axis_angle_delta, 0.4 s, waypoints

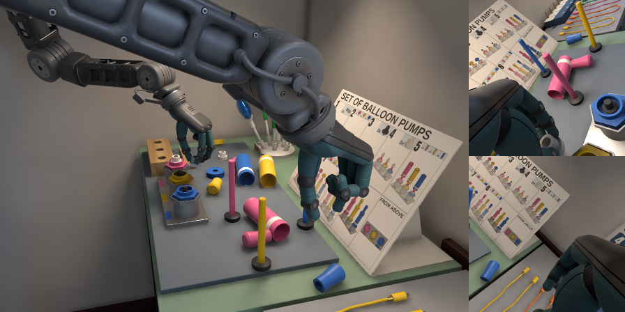R 524 -490 1014, -1 1 -100, 96 27 -1, 14, tips 15 26 124, 15 68 125, 7 43 74, -10 40 66. L 438 27 888, 0 -1 -100, -77 63 -1, 13, tips 15 -33 124, 24 -57 126, 7 -63 126, -10 -43 55. Base. Camera 282 -913 1285, 25 89 -38, 96 -27 -1

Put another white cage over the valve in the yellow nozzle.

right position: 0.0 0.0 0.0; rotation: -0.85 -0.50 -0.17 0.1; gripper: 1.4; thumb: 0.0 0.0 0.0; index: 0.0 0.0 0.0; ring: 0.0 0.0 0.0
left position: -4.0 0.0 -0.2; rotation: 0.00 0.00 -1.00 2.0; gripper: 0.0; thumb: 0.2 -1.4 -0.4; index: -0.1 0.6 -0.2; middle: -0.1 0.9 -0.4; ring: 0.0 0.1 0.1
base: 0.0 0.0 0.0
